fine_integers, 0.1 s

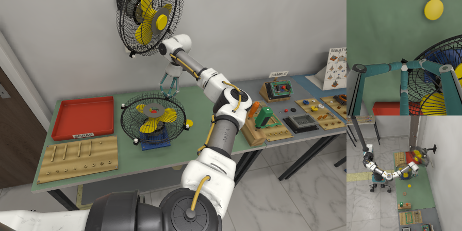R 721 -233 967, 4 14 -99, -90 44 2, 8, tips 0 -11 198, 10 5 199, -8 5 198. Base. Camera -39 -154 1601, 69 -10 -72, -9 -99 6
72148,-23320,96704,-15967,25719,1474,791,0,-1069,19840,999,522,19861,-789,454,19850,0,0,0

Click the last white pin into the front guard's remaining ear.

72309,-23469,95598,-15981,25747,1478,520,0,294,19350,-896,-599,18996,1053,-610,19023,3,-22,0
